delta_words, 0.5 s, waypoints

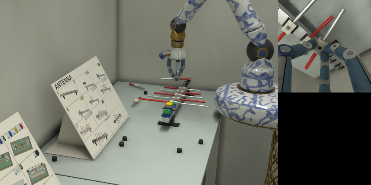R 189 594 1963, 1 100 4, -4 -4 100, 9, tips 0 -25 147, 5 4 146, -5 4 146. Base. Camera 713, 1 33 94, 100 -2 0

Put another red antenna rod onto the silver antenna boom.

R right 45 up 4 away 25 tipaway 2 cw 19 close 1t500516493i482489487m518489487 B500500500
